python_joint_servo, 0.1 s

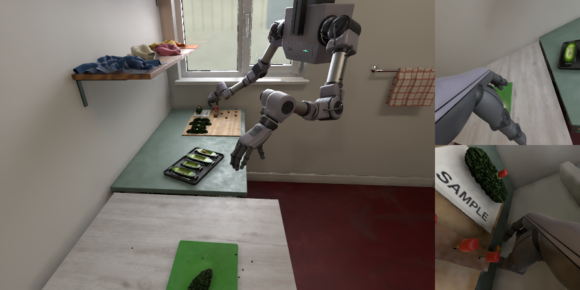R joints -8 40 57 -10 -41 48, 283 -742 48, -34 -37 -87, 75 -67 0, 20, tips 15 22 124, 23 71 125, 5 44 74, -11 40 66, -27 37 59. L joints 23 24 88 24 -74 -1, 592 424 239, 0 0 -100, -100 0 0, 96, tips 15 12 123, 26 -105 124, 5 -106 125, -16 -106 122, -40 -102 103. Torso joints 585. Base. Camera 940 1029 674, -31 -82 -47, -93 37 -3
right.servo_j([-0.146, 0.696, 0.994, -0.172, -0.716, 0.831])
right.gripper.move(0.020)
right.move_thumb(0.015, 0.022, 0.124)
right.move_index(0.023, 0.071, 0.125)
right.move_middle(0.005, 0.044, 0.074)
right.move_ring(-0.011, 0.040, 0.066)
right.move_little(-0.027, 0.037, 0.059)
left.servo_j([0.400, 0.412, 1.538, 0.416, -1.295, -0.014])
left.gripper.move(0.096)
left.move_thumb(0.015, 0.012, 0.123)
left.move_index(0.026, -0.105, 0.124)
left.move_middle(0.005, -0.106, 0.125)
left.move_ring(-0.016, -0.106, 0.122)
left.move_little(-0.040, -0.102, 0.103)
torso.move(0.585)
base.move(0.000, 0.000, 0.000)

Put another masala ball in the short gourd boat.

right.servo_j([-0.076, 0.674, 0.857, -0.210, -0.625, 0.828])
right.gripper.move(0.016)
right.move_thumb(0.015, 0.023, 0.124)
right.move_index(0.023, 0.070, 0.125)
right.move_middle(0.005, 0.044, 0.075)
right.move_ring(-0.011, 0.040, 0.067)
right.move_little(-0.027, 0.037, 0.060)
left.servo_j([0.398, 0.412, 1.540, 0.416, -1.295, -0.013])
